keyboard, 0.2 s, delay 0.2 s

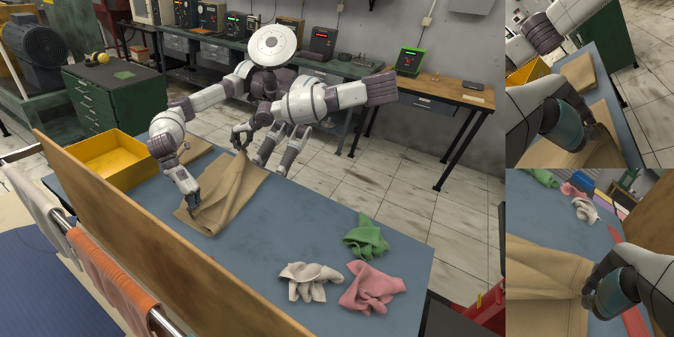R -201 747 723, 2 100 -3, 68 -3 -74, 0, tips 23 51 151, 31 69 154, 6 65 152. L -15 716 1103, -1 100 2, 89 2 -45, 0, tips 22 -52 151, 28 -70 154, 6 -67 152. Base. Camera 825, 3 61 79, 100 -5 0

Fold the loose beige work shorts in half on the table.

R> a8 f10 w6 L> a15 f19 w10
